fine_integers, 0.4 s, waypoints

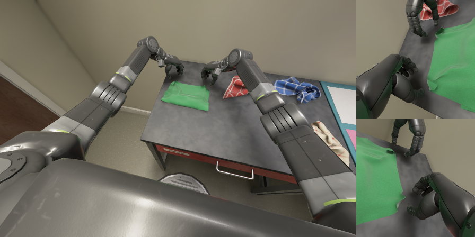R 651 -8 885, 3 4 -100, 61 79 5, 37, tips 15 21 124, 21 73 125, 4 73 125, -13 73 122, -28 75 110. L 651 181 884, 3 -4 -100, -61 79 -5, 48, tips 15 -16 124, 21 -78 125, 4 -78 125, -13 -79 122, -27 -81 110. Base. Head 14 58. Camera 69 17 1409, 50 12 -86, 24 -97 0
65095,-775,88513,10046,29547,748,3735,1497,2053,12412,2085,7321,12519,441,7255,12498,-1250,7342,12151,-2781,7527,10958,65084,18081,88368,-10178,29547,-823,4755,1472,-1568,12401,2092,-7819,12523,426,-7827,12522,-1287,-7880,12192,-2739,-8147,10981,0,0,0,2384,10095

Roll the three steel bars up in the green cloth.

64465,-2629,91715,10580,29382,710,3765,1510,2018,12414,2081,7332,12517,444,7266,12494,-1247,7352,12147,-2775,7549,10957,64822,17950,90691,-11496,29072,-789,9322,1467,730,12408,2094,-10155,12534,424,-10084,12511,-1289,-10171,12199,-2759,-9935,10448,3,4,1,2383,10095
